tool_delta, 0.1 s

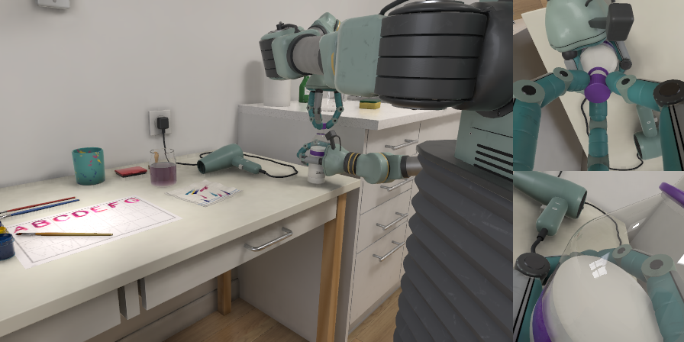R 136 238 1048, -78 0 62, 62 0 78, 0, tips 0 -6 141, 5 2 141, -4 3 140. L 181 139 997, 0 100 0, -44 0 -90, 18, tips 0 16 146, 16 -9 146, -14 -9 147. Camera 309, 0 27 96, 100 -1 0

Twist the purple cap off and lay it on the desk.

R497500499500501500546t500529476i464480459m534478460 L500500501500500500485t499492496i488506494m515508492
